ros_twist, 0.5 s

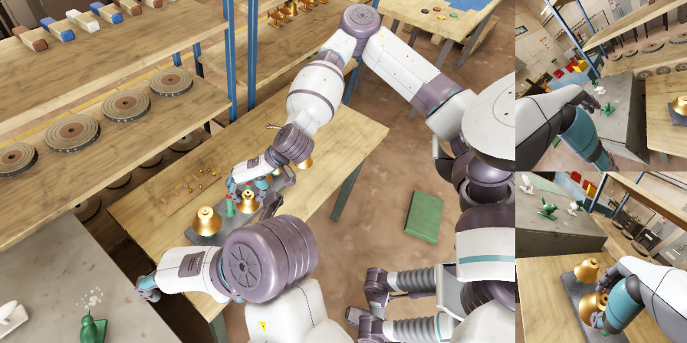R 646 16 188, 0 1 -100, 97 25 0, 41, tips 22 25 153, 34 87 154, 9 86 154. L 593 398 439, 1 -1 -100, -97 -24 0, 119, tips 21 14 152, 30 -130 154, 6 -130 154. Base. Camera 445 544 992, 20 -61 -77, -94 -34 3

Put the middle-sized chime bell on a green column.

right_twist: {linear: {x: 0.054, y: -0.154, z: 0.051}, angular: {x: -0.02, y: -0.01, z: 0.00}}
right_gripper: {position: 0.026}
right_thumb: {thumb_x: 0.000, thumb_y: 0.000, thumb_z: 0.000}
right_index: {index_x: 0.000, index_y: 0.000, index_z: 0.000}
right_middle: {middle_x: 0.000, middle_y: 0.000, middle_z: 0.000}
left_twist: {linear: {x: 0.000, y: 0.000, z: 0.000}, angular: {x: 0.00, y: 0.00, z: 0.00}}
left_gripper: {position: 0.119}
left_thumb: {thumb_x: 0.000, thumb_y: 0.000, thumb_z: 0.000}
left_index: {index_x: 0.000, index_y: 0.000, index_z: 0.000}
left_middle: {middle_x: 0.000, middle_y: 0.000, middle_z: 0.000}
cmd_vel: {linear: {x: 0.000, y: 0.000}, angular: {z: 0.000}}
